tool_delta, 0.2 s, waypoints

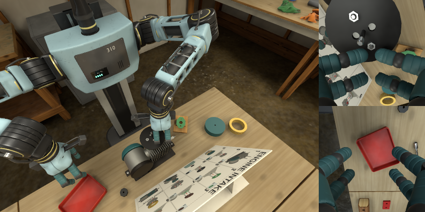R -309 507 151, 1 100 0, 55 0 -84, 54, tips 18 -35 131, 19 35 131, -19 34 131, -19 -35 131. L -27 531 282, 0 100 0, -8 0 100, 7, tips 19 11 108, 19 -12 108, -19 -12 108, -19 12 108. Base. Camera 723, -5 79 61, 100 7 0

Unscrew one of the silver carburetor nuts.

R500500500500500500501t500500500i500500500m500500500r500500500 L500500507500500500501t500501501i500500502m500500502r500500502 B500500500
